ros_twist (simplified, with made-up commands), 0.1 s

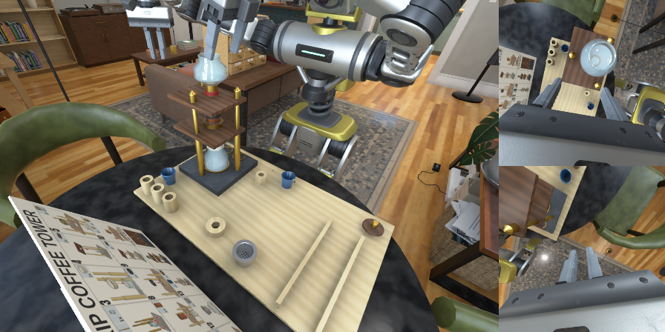R 386 -369 1104, 0 0 -100, 66 -75 0, 17. L 400 -81 1168, 4 -33 -94, -100 -6 -2, 73. Base. Camera 792 312 1296, -61 -47 -64, -64 77 4

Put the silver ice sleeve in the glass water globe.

right_twist: {linear: {x: 0.000, y: 0.000, z: 0.000}, angular: {x: 0.00, y: 0.00, z: 0.00}}
right_gripper: {position: 0.017}
left_twist: {linear: {x: 0.110, y: 0.171, z: -0.189}, angular: {x: 0.06, y: 0.00, z: 0.33}}
left_gripper: {position: 0.073}
cmd_vel: {linear: {x: 0.000, y: 0.000}, angular: {z: 0.00}}
